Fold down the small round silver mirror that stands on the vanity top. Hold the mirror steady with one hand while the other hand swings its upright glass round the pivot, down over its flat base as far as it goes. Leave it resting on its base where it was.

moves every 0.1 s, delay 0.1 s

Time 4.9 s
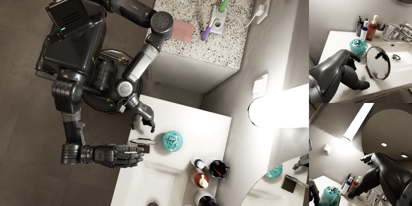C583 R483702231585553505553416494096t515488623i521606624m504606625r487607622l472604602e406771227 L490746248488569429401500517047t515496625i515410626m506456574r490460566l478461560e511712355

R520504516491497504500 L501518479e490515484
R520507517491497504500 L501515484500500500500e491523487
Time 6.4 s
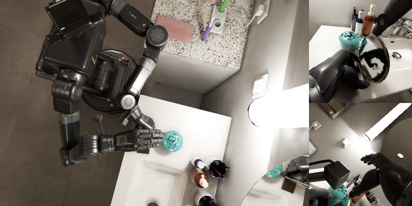C583 R498711242576565496564426523096t515488623i521606624m504606625r487607622l472604602e405760220 L491757237488569429401500517042t517492625i516414625m506456574r490460566l478461560e505725347

Li499505500
Lt498497500
Lt498497500
Li499505500
Lt497497500
R500500501 Lt497497500i499500500
R500506502500500499500
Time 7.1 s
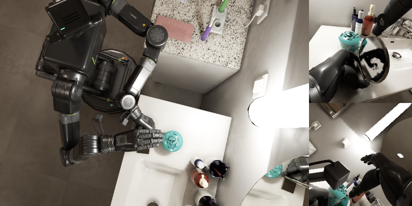C583 R498711242576564496563426523096t515488623i521606624m504606625r487607622l472604602e405760220 L491757237488569429401501517040t517491625i516415626m506456574r490460566l478461560e505725347

R500513501 L499501501t498497500
R500516500 Lt498497500
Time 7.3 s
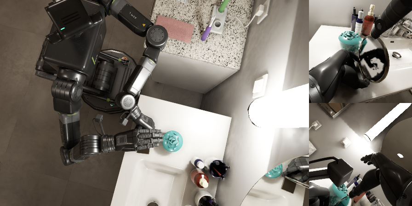C583 R498713242577564496563426523096t515488623i521606624m504606625r487607622l472604602e405762221 L491757237488569429401500517040t517490625i516414625m506456574r490460566l478461560e505725347

R500516499
R500510500 Lt498500500i499502500
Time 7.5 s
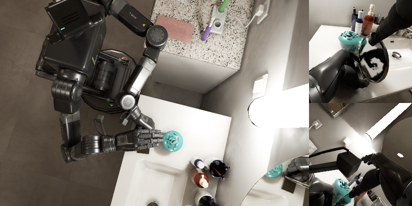C583 R498717241577564496563426523096t515488623i521606624m504606625r487607622l472604602e404766223 L491757237488569429401500517039t517489625i516414625m506456574r490460566l478461560e505725347

Lt498495499i500507500m500500499r500500498l501499499
Lt498491499i500511500m500500497r500500497l501500497
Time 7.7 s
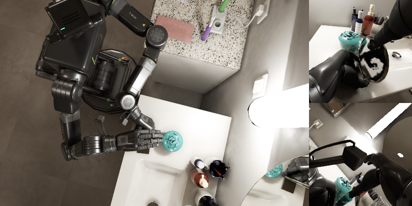C583 R498719241577564496563426523096t515488623i521606624m504606625r487607622l472604602e403768225 L491757237488569429401500517039t517489625i516414625m506456574r490460566l478461560e505725347

Lt499489499i500512499l501500497
R500499500 Lt499489499i500513499m500500497r500500497
